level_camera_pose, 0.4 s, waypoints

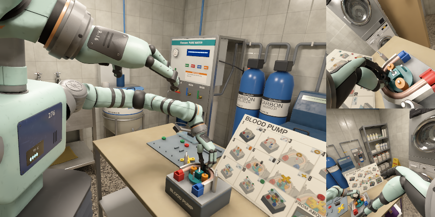R -27 41 318, 22 56 80, 96 4 -29, 81, tips 13 -10 103, 18 89 104, 3 90 105. L 172 391 621, -2 100 -9, -67 5 74, 5, tips 13 -31 104, 20 -52 105, 5 -46 105. Base. Camera 516, 1 28 96, 100 -5 0
R493510330522556580596504471081t500500500i500500500m500500500 L543598405498600491433505574005t500500500i500500500m500500500 B500500500

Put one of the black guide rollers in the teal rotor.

L543600405498600491433505574000t502491497i498509497
